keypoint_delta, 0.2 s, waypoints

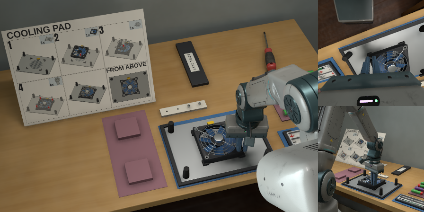R 229 1132 787, 0 100 0, -100 0 1, 7. Base. Camera 1181, -1 77 64, 100 1 0

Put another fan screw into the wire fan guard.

R500501500485500485515500518 B501500500
